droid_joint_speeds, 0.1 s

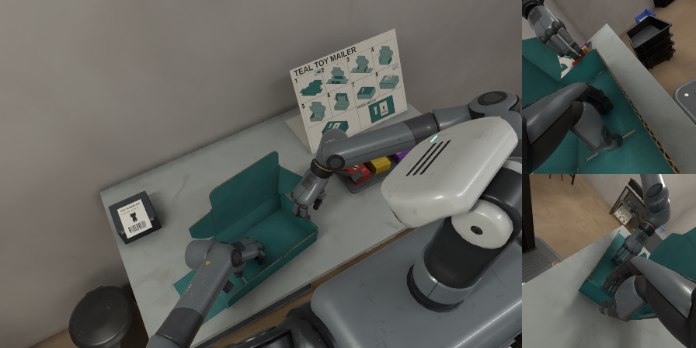R joints 57 61 -80 110 96 -46 -49, 464 -111 105, 2 -9 -100, -15 98 -9, 22, tips 16 27 123, 25 66 125, 6 66 125, -13 40 67. L joints 20 50 -53 106 68 -45 -40, 443 110 19, 2 0 -100, -17 99 -1, 51, tips 17 -13 124, 27 -81 125, 6 -81 124, -16 -81 121. Torso joints 748. Base. Camera -31 251 1074, 56 -25 -79, -48 -87 -7

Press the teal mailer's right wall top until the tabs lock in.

[0.00, 0.00, 0.00, 0.00, 0.01, 0.00, -0.01, 0.77, 0.000, 0.000, 0.000, 0.000, 0.000, 0.000, 0.000, 0.000, 0.000, 0.000, 0.000, 0.000, 0.00, 0.00, 0.00, 0.00, -0.01, 0.00, 0.01, 0.38, 0.000, 0.000, 0.000, 0.000, 0.000, 0.000, 0.000, 0.000, 0.000, 0.000, 0.000, 0.000, 0.000, 0.000, 0.000, 0.00]
